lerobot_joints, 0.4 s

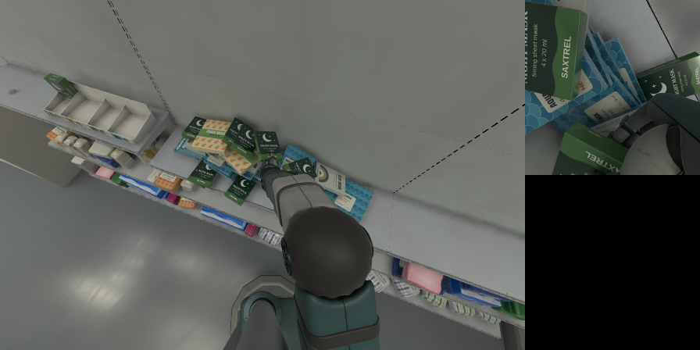R joints -100 47 99 -13 -155, -29 681 221, 9 98 -16, -32 -12 -94, 16, tips 14 29 124, 20 60 125, 4 60 124. Torso joints 938. Base. Head 90 62. Camera -59 238 890, 0 47 -88, 100 0 0
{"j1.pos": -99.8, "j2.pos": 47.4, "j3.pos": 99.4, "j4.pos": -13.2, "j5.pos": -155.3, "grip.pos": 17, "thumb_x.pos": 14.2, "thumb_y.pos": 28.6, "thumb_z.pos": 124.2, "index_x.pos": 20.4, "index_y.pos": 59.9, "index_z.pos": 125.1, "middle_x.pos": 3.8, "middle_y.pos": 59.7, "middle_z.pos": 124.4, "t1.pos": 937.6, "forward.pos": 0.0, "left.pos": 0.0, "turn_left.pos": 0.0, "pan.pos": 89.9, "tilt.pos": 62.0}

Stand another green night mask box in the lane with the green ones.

{"j1.pos": -101.5, "j2.pos": 35.9, "j3.pos": 99.7, "j4.pos": 7.0, "j5.pos": -125.5, "grip.pos": 2, "thumb_x.pos": 17.3, "thumb_y.pos": 52.7, "thumb_z.pos": 115.8, "index_x.pos": 19.8, "index_y.pos": 43.6, "index_z.pos": 119.0, "middle_x.pos": 4.9, "middle_y.pos": 53.0, "middle_z.pos": 121.3, "t1.pos": 937.5, "forward.pos": -0.1, "left.pos": 0.0, "turn_left.pos": 0.0, "pan.pos": 89.8, "tilt.pos": 61.9}
